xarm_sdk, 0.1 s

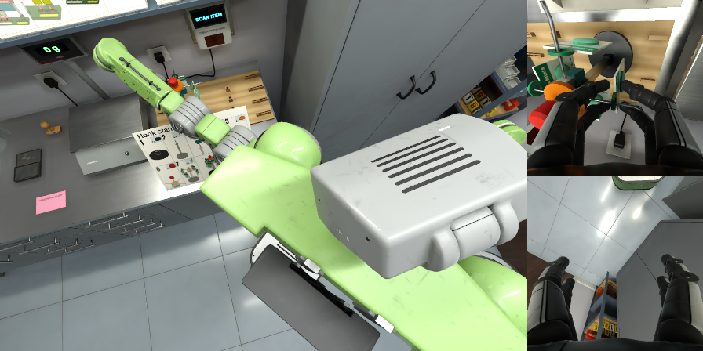R 578 -210 143, 0 0 -100, 0 100 0, 126, tips 18 -74 147, 18 74 147, -18 74 147, -18 -74 147. L 130 822 230, 26 -1 -97, -77 60 -21, 14, tips 19 15 146, 18 -15 146, -18 -15 147, -18 15 146. Base. Camera -86 114 1032, 23 21 -95, 62 -78 -2
right.set_servo_cartesian([578.5, -210.0, 142.6, -180.0, -0.1, 180.0])
right.set_gripper_position(850)
right.move_thumb(18.4, -73.8, 146.7)
right.move_index(18.4, 73.6, 146.7)
right.move_middle(-18.4, 73.6, 146.7)
right.move_ring(-18.4, -73.6, 146.7)
left.set_servo_cartesian([130.5, 821.7, 229.6, -167.6, 8.5, -126.0])
left.set_gripper_position(95)
left.move_thumb(18.5, 14.9, 146.0)
left.move_index(18.4, -15.1, 146.3)
left.move_middle(-18.4, -14.9, 146.6)
left.move_ring(-18.4, 14.8, 146.4)
base.move(0.0, 0.0, 0.0)

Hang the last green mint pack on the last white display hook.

right.set_servo_cartesian([578.5, -210.1, 142.5, -180.0, -0.1, 180.0])
left.set_gripper_position(96)
left.move_thumb(18.6, 15.6, 145.7)
left.move_middle(-18.4, -15.7, 146.3)
left.move_ring(-18.4, 14.6, 146.4)
base.move(-0.2, 0.0, 0.0)
